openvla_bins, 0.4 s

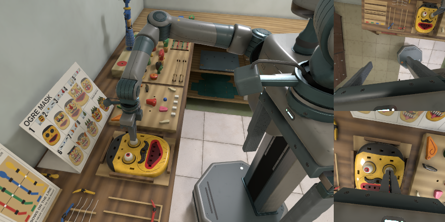R -146 113 961, -3 73 68, 16 -67 73, 4. L 163 112 363, -2 73 68, -11 -68 72, 128. Base. Camera 795, 2 -73 -68

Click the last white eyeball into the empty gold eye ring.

128 128 129 128 128 128 14 128 128 128 128 128 128 255 128 128 128
